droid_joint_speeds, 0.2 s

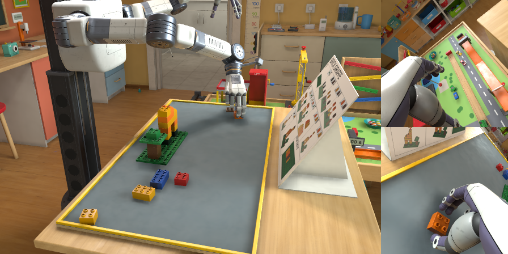R joints 93 1 -120 55 -100 90 -51, 665 -97 33, 0 -1 -100, 29 -96 1, 44, tips 15 17 124, 23 76 125, 7 76 126, -10 40 66, -22 39 59. L joints 101 62 -68 107 78 -93 42, 538 302 337, 0 0 -100, -100 0 0, 96, tips 15 12 123, 21 -106 124, 4 -106 125, -13 -107 122, -28 -104 102. Torso joints 613. Camera 807 -1339 517, -24 88 -40, 97 25 -1

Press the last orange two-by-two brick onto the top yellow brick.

[-0.03, 0.00, 0.03, -0.02, -0.04, 0.01, -0.01, 0.54, 0.000, 0.000, 0.000, 0.000, 0.000, 0.000, 0.000, 0.000, 0.000, 0.000, 0.000, 0.000, 0.000, 0.000, 0.000, 0.00, 0.00, 0.00, -0.01, 0.00, 0.00, -0.01, 0.00, 0.000, 0.000, 0.000, 0.000, 0.000, 0.000, 0.000, 0.000, 0.000, 0.000, 0.000, 0.000, 0.000, 0.000, 0.000, 0.000]
